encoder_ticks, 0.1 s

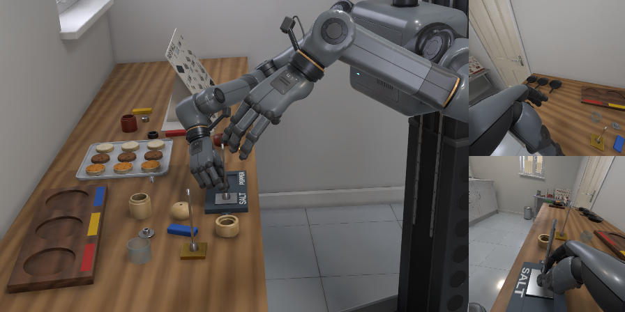R joints 35 39 -37 96 84 -67 -7, 540 -53 900, -37 24 -90, 57 82 -1, 0, tips 24 42 123, 25 59 122, 6 44 75, -13 40 67. L joints 30 77 -4 113 73 -78 68, 599 337 1205, 14 -43 -89, -91 -41 5, 96, tips 17 13 122, 29 -106 123, 6 -107 125, -18 -107 121. Torso joints 693. Base. Camera 973 1288 1610, -30 -86 -41, -93 35 -6
2449,2496,1621,3135,2999,1285,1964,0,24,42,123,25,59,122,6,44,75,-13,40,67,2385,2929,2007,3336,2878,1157,2817,96,17,13,122,29,-106,123,6,-107,125,-18,-107,121,693,0,0,2048

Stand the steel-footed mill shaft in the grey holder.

2448,2495,1621,3133,2999,1285,1962,0,25,43,123,25,55,121,6,44,75,-13,40,67,2385,2929,2007,3336,2877,1157,2817,96,17,13,122,29,-106,123,6,-107,125,-18,-107,121,693,0,0,2048
